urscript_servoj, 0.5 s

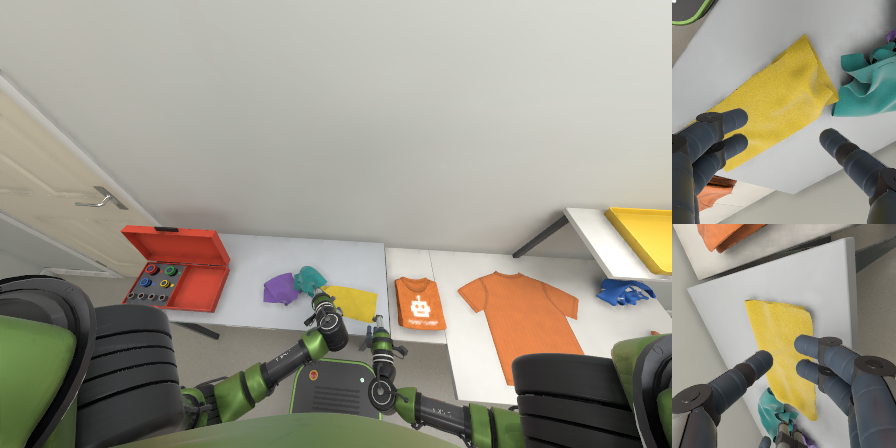R joints -80 -38 106 -84 -79 -61, 297 -114 90, 65 8 -76, -76 14 -63, 18, tips 0 -18 145, 12 17 147, -12 17 147. L joints -53 -21 109 -55 -80 -72, 360 50 96, 37 -10 -92, 70 68 21, 59, tips 0 38 145, 12 -38 147, -12 -37 147. Torso joints 754. Base. Camera 104 5 951, 59 5 -81, 8 -100 0
servoj([-1.3923, -0.6636, 1.8515, -1.4601, -1.3737, -1.0577]) # right
rq_move(219) # right
set_thumb([0.000, -0.018, 0.145]) # right
set_index([0.012, 0.017, 0.147]) # right
set_middle([-0.012, 0.017, 0.147]) # right
servoj([-0.9284, -0.3591, 1.9095, -0.9577, -1.4049, -1.2584]) # left
rq_move(136) # left
set_thumb([0.000, 0.038, 0.145]) # left
set_index([0.012, -0.038, 0.147]) # left
set_middle([-0.012, -0.037, 0.147]) # left
set_torso([0.754])
set_base([0.000, 0.000, 0.0000])

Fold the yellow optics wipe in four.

servoj([-1.3913, -0.6638, 1.8515, -1.4604, -1.3727, -1.0574]) # right
set_thumb([0.000, -0.019, 0.146]) # right
servoj([-0.8554, -0.1660, 1.7792, -0.7979, -1.6465, -1.2181]) # left
rq_move(135) # left
set_thumb([0.000, 0.039, 0.145]) # left
set_index([0.012, -0.037, 0.146]) # left
set_middle([-0.012, -0.038, 0.146]) # left
set_base([0.000, 0.000, -0.0001])
